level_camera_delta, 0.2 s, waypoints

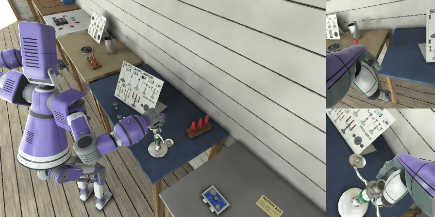R -41 824 696, 1 100 0, 26 0 97, 42, tips 15 18 124, 24 75 125, 6 75 125, -10 40 66. L -730 783 1195, 32 94 -11, -35 1 -94, 37, tips 15 -11 124, 15 -82 125, 6 -44 74, -10 -40 66. Base. Camera 1035, -1 70 72, 100 1 0

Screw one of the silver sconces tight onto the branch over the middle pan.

R500501500500403500500t500500500i500499500m500500500r500500499 L500501500500500500500t500500500i500500500m500500500r500499499 B500500500
